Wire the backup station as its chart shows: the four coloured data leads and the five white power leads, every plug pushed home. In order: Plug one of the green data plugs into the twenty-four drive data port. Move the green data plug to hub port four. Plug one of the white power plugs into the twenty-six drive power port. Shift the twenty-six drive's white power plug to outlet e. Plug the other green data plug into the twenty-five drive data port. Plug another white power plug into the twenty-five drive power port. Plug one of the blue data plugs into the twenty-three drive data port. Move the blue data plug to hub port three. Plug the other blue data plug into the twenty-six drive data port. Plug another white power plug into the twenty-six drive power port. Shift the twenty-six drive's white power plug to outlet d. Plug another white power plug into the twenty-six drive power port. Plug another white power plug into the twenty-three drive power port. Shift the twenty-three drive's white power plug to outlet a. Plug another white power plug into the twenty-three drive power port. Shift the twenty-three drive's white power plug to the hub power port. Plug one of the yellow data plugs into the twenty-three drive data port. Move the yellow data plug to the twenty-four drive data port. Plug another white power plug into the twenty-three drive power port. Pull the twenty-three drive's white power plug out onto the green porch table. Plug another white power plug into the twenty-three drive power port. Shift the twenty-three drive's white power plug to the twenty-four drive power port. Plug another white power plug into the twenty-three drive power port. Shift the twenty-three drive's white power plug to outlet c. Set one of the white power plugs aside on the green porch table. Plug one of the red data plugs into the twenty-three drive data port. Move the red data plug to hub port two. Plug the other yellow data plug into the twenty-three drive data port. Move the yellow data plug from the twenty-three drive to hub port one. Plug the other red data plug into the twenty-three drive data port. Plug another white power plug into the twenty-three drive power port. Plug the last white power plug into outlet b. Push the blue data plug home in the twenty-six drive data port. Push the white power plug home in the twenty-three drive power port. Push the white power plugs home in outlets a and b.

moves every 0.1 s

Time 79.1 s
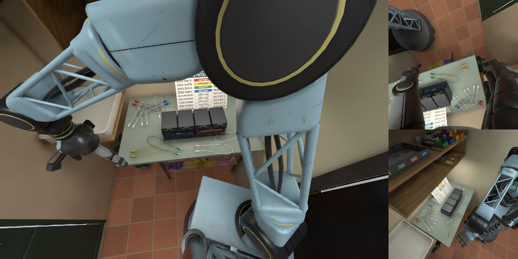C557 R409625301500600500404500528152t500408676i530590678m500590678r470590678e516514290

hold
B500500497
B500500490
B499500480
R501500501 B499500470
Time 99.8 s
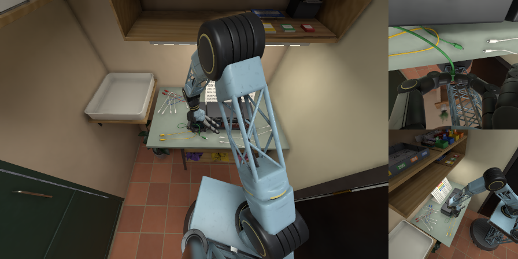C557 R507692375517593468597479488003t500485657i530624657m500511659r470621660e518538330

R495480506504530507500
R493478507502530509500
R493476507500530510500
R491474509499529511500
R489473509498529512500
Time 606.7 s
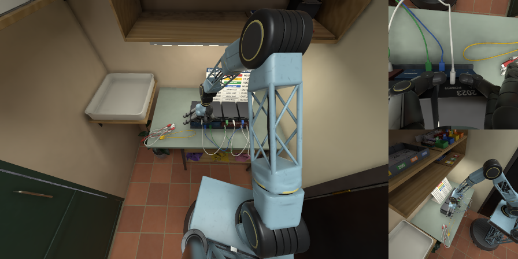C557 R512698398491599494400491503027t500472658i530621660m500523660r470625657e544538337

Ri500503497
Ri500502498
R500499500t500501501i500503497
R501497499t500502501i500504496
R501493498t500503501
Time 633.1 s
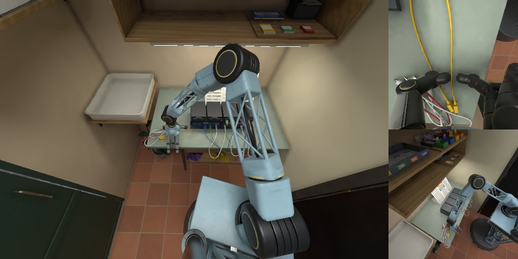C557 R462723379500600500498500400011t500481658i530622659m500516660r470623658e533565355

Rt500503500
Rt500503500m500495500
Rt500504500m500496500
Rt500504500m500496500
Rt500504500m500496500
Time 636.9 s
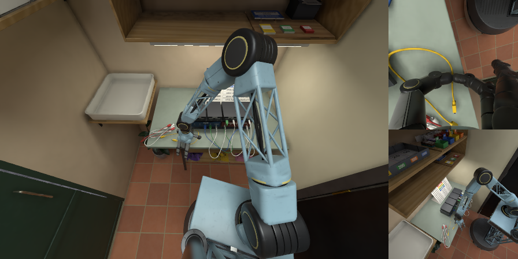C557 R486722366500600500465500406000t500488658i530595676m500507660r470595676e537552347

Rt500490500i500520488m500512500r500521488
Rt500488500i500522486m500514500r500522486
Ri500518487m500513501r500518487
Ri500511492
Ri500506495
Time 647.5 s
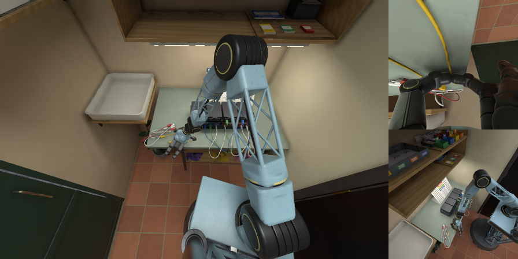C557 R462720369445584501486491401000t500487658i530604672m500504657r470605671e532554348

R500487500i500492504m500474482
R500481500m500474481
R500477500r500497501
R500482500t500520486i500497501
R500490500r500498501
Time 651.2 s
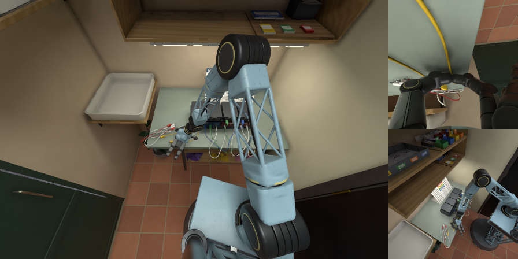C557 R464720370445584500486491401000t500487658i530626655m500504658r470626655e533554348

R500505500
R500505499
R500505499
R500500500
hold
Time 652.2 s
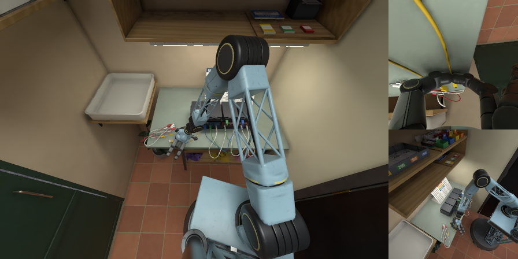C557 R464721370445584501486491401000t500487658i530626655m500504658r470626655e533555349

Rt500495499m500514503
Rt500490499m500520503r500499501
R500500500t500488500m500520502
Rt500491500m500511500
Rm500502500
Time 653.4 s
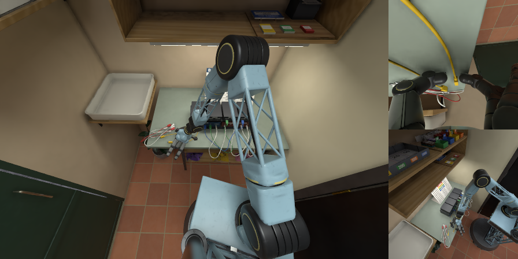C557 R464721370445584501486491401024t500475658i530625656m500523660r470625657e533554348

R500492500
R499485500
R496481501t500501500
R495483501
R497491500
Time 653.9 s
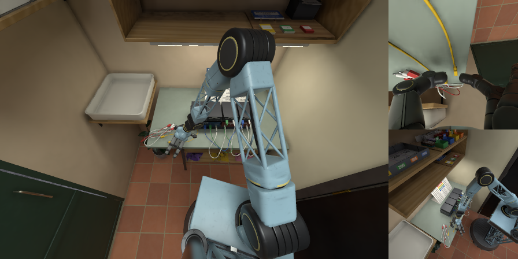C557 R462714370445584501486491401024t500476658i530625656m500523660r470625657e533549345

R499497500
hold
hold
hold
R489502497500493501500
R479503494500486501500
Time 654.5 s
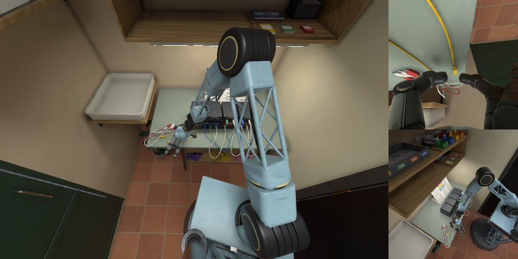C557 R461714370445583499489491401024t500476658i530625656m500523660r470625657e532549344

R482503495500489500500
hold
hold
R501499500500500500500
hold
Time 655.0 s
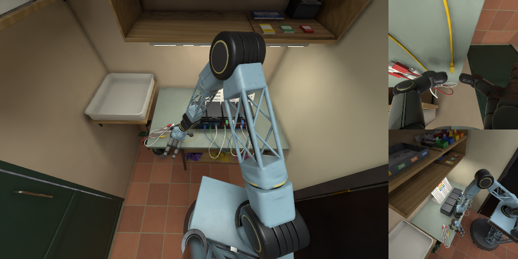C557 R456715368445583493499491400024t500476658i530625656m500523660r470625657e527550344

hold
R501500500
R501503500
R500505499500499500500
R501506499
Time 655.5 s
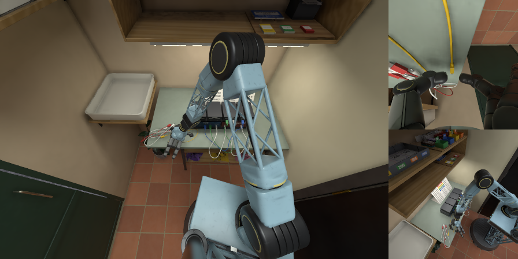C557 R457716368445583493499491400024t500476658i530625656m500523660r470625657e527551345

R501505500
R500505500
R500505500
R500505500
R501504500
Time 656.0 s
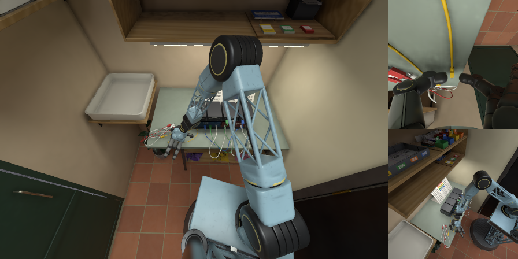C557 R457718368445583493500491400024t500476658i530625656m500523660r470625657e528554346

R500504500
R500505499
R500505499
R501505500
R501504500
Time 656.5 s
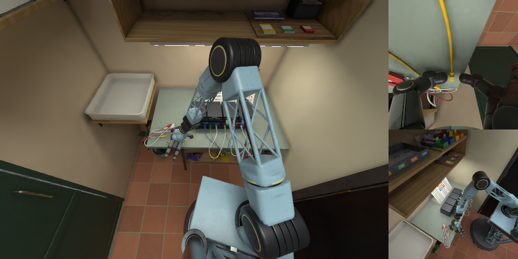C557 R457721368445583493500491400024t500476658i530625656m500523660r470625657e528556348

R500504500
R500505499
R500499499t500499500
R501499499
hold
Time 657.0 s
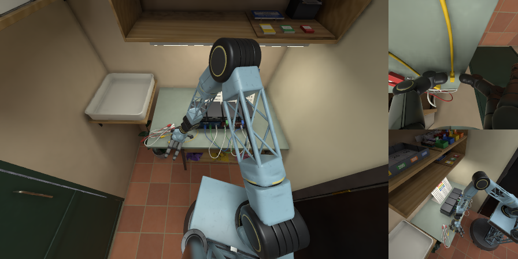C557 R457721368445583493500492400023t500476658i530625656m500523660r470625657e528556348

hold
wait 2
Rt500503501m500496500
Rt500505501m500495500
Rt500505500m500495500
Rt500504500m500495500
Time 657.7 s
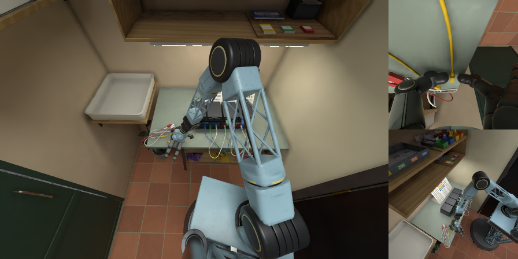C557 R457721368445583493500491400018t500478658i530625656m500519660r470625657e528556348

Rt500503500m500495500
Rt500503500m500495500
Rt500504500m500495500
Rt500504500m500495500
Rt500502498i500499501m500495497r500499501
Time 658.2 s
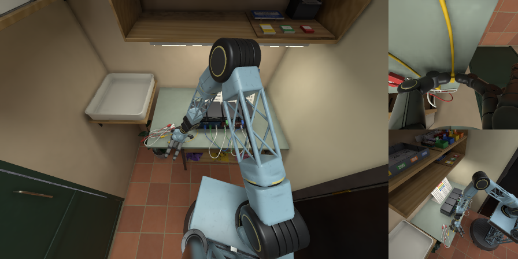C557 R457721368445583493500491400007t500483659i530625656m500513661r470625657e528556348

Rt500509493i500495505m500484489r500494505
Rt500515489i500493506m500474481r500493506
R500501500t500513491i500493506m500478485r500493506
Rt500510495i500492506m500482491r500492506
Rt500507497i500492506m500487494r500492506
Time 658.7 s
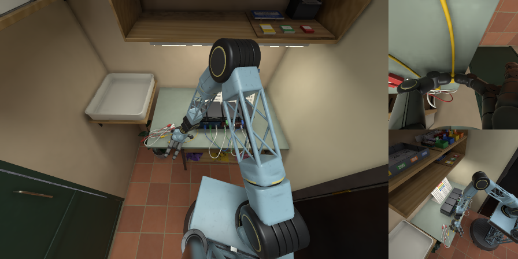C557 R457721368445583493500491400004t500484657i530616664m500511659r470615664e528556348

R500500500i500492506r500492506
R500501500i500492505r500492505
Rt500508496i500492505r500492505
Rt500509495i500492505m500485491r500492505
Rt500510494i500492505m500482489r500492505
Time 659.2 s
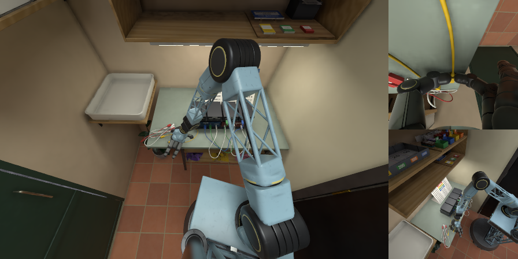C557 R457721368445583493500491400004t500484657i530604672m500511659r470604672e528556348

Rt500512493m500479487
Rt500514492m500477485r500497502
Rt500516491m500474483r500499500
Rt500517489m500472480
R500498500
R500496500r500498501
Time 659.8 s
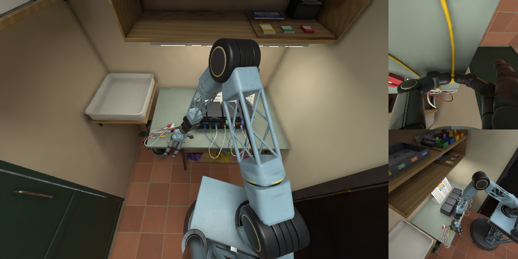C557 R457721368445583493500491400003t500484657i530600675m500511659r470599675e528556348

R500492499t500516490m500474482r500496501
R500487499t500513492i500498501m500478486r500495502
R500482500t500510495i500496502m500483491r500494503
R500478500t500507496i500497501m500487493r500494502
R500481500i500499500r500497501
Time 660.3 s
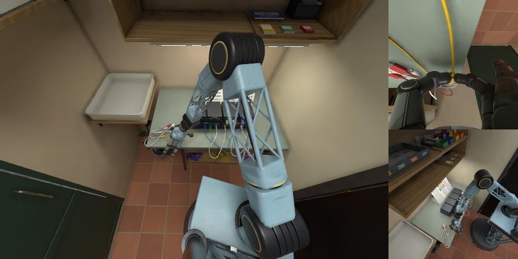C557 R457714368445583493499491400004t500484657i530597676m500511659r470592678e527550344

Rr500500499
R501498500i500499500r500503499
hold
hold
Ri500516491r500514493
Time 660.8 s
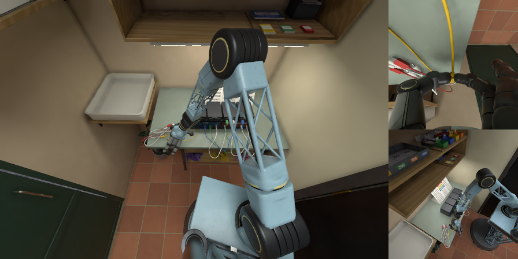C557 R457712368445583493499491400004t500484657i530595676m500511659r470593677e527548342

Ri500518490r500518490
Ri500518489r500518490
Ri500517488r500517488
Ri500515488r500516488
Rr500513489
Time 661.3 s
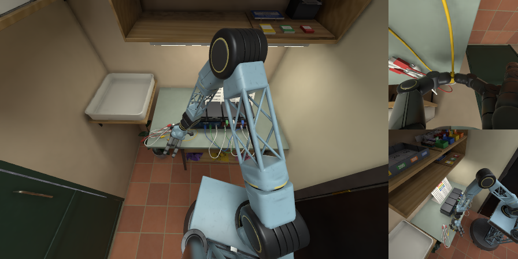C557 R457712368445583493500491400004t500484657i530622660m500511659r470618662e527548342

hold
hold
hold
Rt500503499i500499500m500495498r500498502
Rt500506497i500496504m500490495r500496504
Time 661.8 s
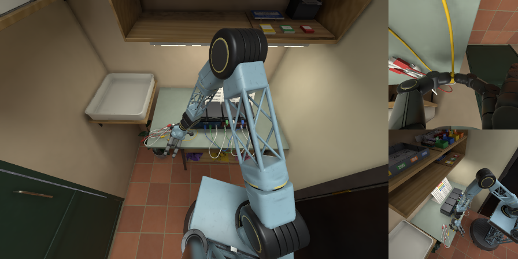C557 R457712368445583493500491400004t500484657i530624658m500511660r470626656e527548342

Rt500509496i500492507m500486492r500493506
Ri500492507r500493506
Rt500509495i500491507r500492506
Ri500493505r500492506
Ri500494504r500492506
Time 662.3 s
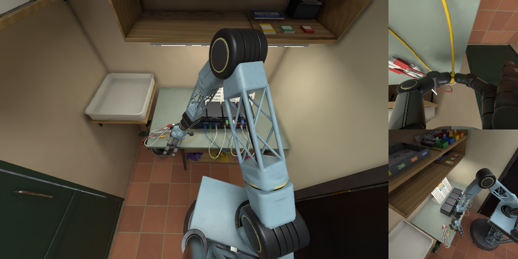C557 R457712368445583493500491400004t500484657i530612668m500511660r470615664e527548342

Rr500492505
Ri500508493r500508494
Ri500513490r500514489
Ri500514489r500513490
Ri500512490r500509493
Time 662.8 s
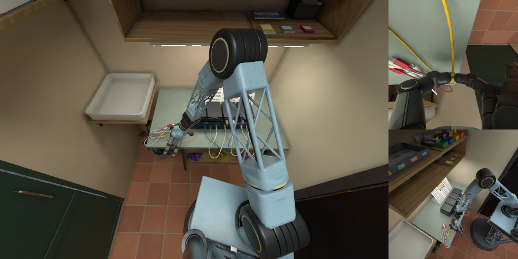C557 R457712368445583493500491400004t500484657i530619661m500511660r470622659e527548342

Ri500507494
hold
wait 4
R500501500
R500503500501500499500
R500505501502500499500
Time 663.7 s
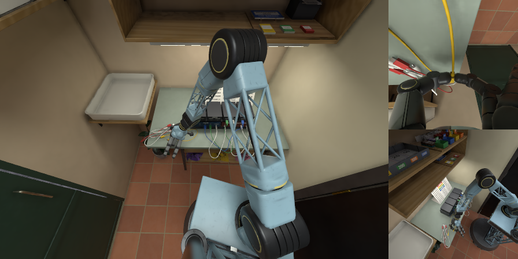C557 R457712368446584493500492400004t500484657i530627655m500511660r470627655e527548342

R500506501
R500506501502500500500
R500505501503500500500
R500505500
R501506500502501499500
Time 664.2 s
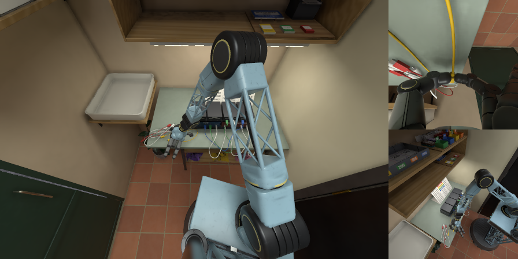C557 R457715369446584496500495400004t500484657i530627655m500511660r470627655e529551345

R500506501502501499500
R500505500502500499500
R500505500
R500505500501500500500
R500505501
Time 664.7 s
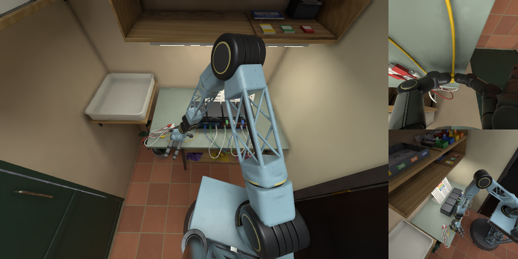C557 R457718369447585499499498400004t500484657i530627655m500511660r470627655e529553346

R501504500
R501504500
R500505500
R500505500
R500505500
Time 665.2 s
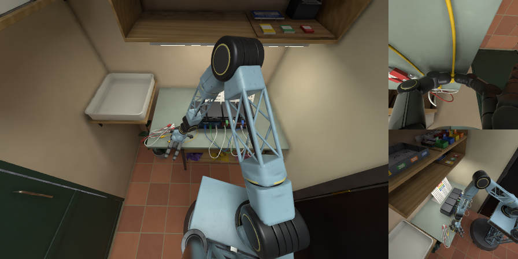C557 R457721369447585499499498400004t500484657i530627655m500511660r470627655e530555348

R500504500
R501504500
R500499500
hold
hold
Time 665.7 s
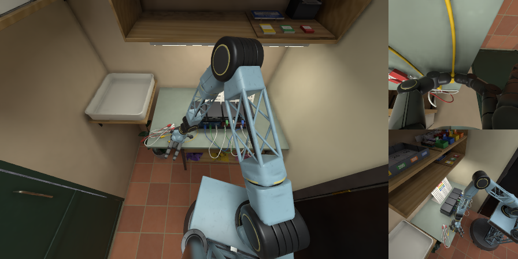C557 R457721369447585499499498400004t500484657i530627655m500511659r470627655e530555348

hold
hold
hold
R501500500t500504498m500493497
Rt500501500m500499500
Rt500499500m500501500
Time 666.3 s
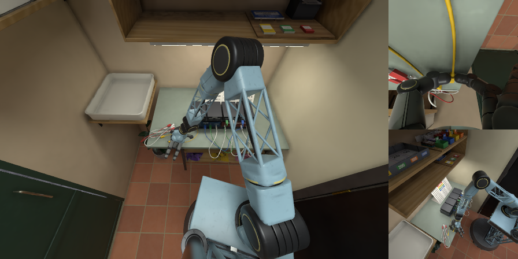C557 R457721369447585499499498400006t500483658i530627655m500512660r470627655e530556348

hold
Rt500499499m500500499
Rt500499499m500500499
Rt500495500m500504500
Rt500495500m500504500
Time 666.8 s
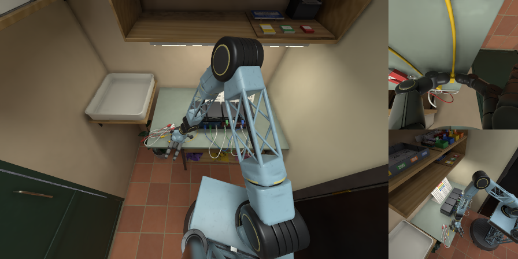C557 R457722369447585499499498400011t500480657i530627655m500515660r470627655e530556348

hold
Rt500499500i500499501m500503500r500499501
Rt500501500
hold
Ri500499501r500499501
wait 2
R499500500
hold
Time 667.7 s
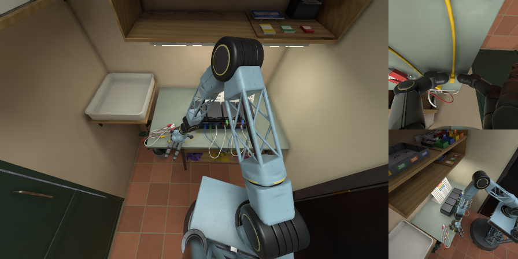C557 R457722369447585499499498400017t500479657i530625657m500519660r470625657e530556348

R499500499
hold
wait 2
Rt500503500m500497500
Rt500505500m500495500
hold
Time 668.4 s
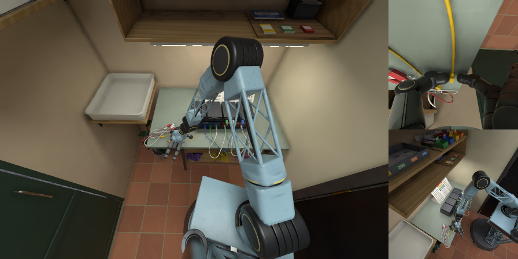C557 R456722369447585499499498400013t500481657i530625657m500516660r470625657e530556348

Rt500504500m500495500
Rt500503500m500495500
Rt500501499i500499501m500495498r500499501
Rt500508495i500496503m500485490r500496503
R500501500t500515490i500492506m500475482r500492506
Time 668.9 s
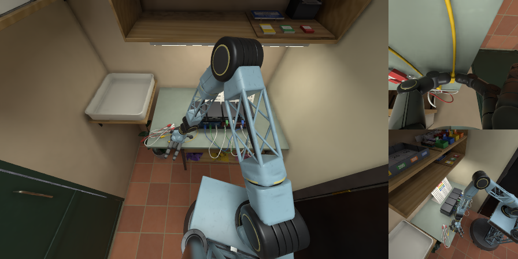C557 R456722369447585499499498400005t500483657i530624658m500512660r470624658e530556348

Rt500517489i500492507m500473480r500492507
Rt500518490i500492506m500473482r500492506
R500500500i500492506r500492506
R500501500t500518489i500491506r500491506
Rt500517489i500497502m500472481r500497502
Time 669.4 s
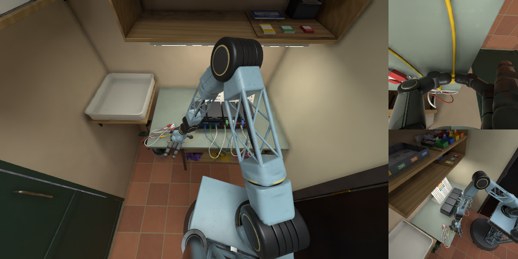C557 R456722369447585499499498400004t500485657i530607671m500512659r470607671e529556349

hold
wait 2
R500498500
R500495500
R500489500
R501484500i500503498r500503498
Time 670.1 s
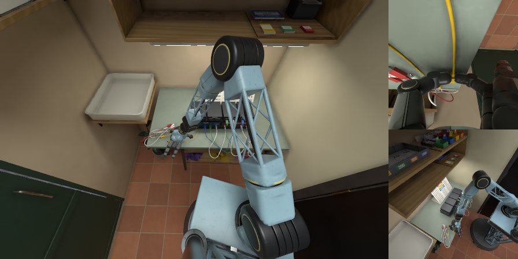C557 R456720369447585499499498400003t500485657i530605672m500512659r470605672e530554347

R501480500
R500479500
R500485500
hold
hold
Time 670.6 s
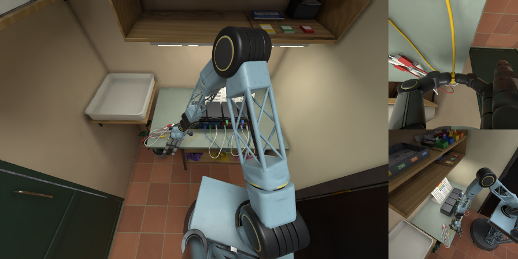C557 R457712369447585499499498400003t500485657i530605672m500512659r470605672e529547342

hold
Ri500507495r500507495
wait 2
Ri500507495r500507495
Ri500507495r500507495
Ri500507495r500507495
Ri500507495r500507495
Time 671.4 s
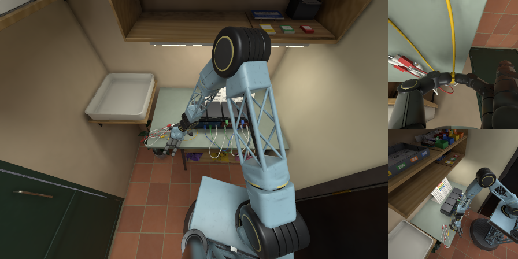C557 R456712369447585499499498400003t500485657i530609670m500512659r470609670e529548342

Ri500507495r500507495
hold
hold
R504494500498502501500
R509487500495504502500
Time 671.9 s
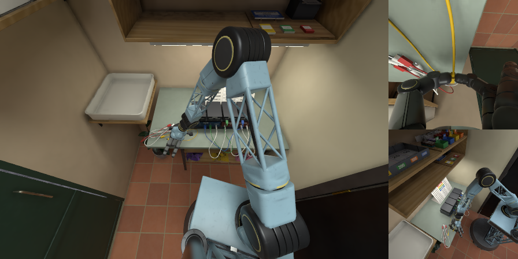C557 R457712369447585499498497400003t500485657i530616665m500512659r470616665e530547342

R512483501490509505500
R513482501486514508500
R515481503482517511500
R516479504480518514500
R518479506479518515500
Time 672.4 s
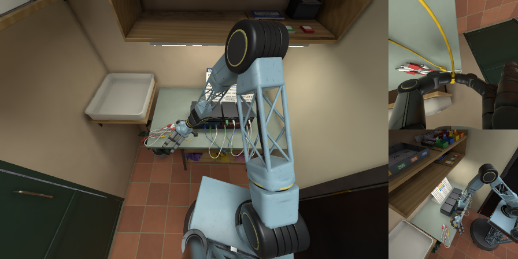C557 R463702370434575493477471407003t500485657i530616665m500512659r470616665e539544342

R519480508479517516500
R521482509479517517500
R522485510479517518500
R524489510479517519500
R525491510480517519500
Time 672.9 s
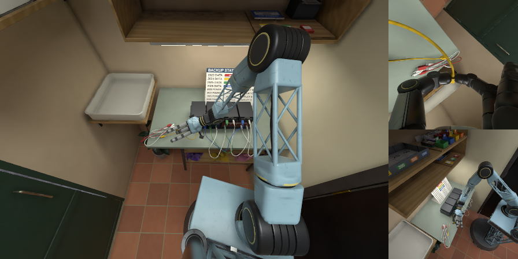C557 R473693374414550494466432435003t500485657i530616665m500512659r470616665e557550348

R527494509480518518500
R527496508481519518500
R528498507482520518500
R529500507483521518500
R529501507484522518500
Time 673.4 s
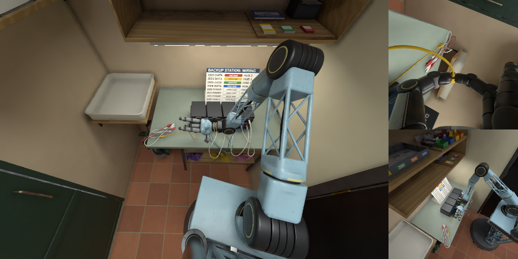C557 R487690379403523513475407473003t500485657i530616665m500512659r470616665e579563354

R528503507486523518500
R525504509489523516500
R521506511491522514500
R514509513493520512500
R508511516496516510500
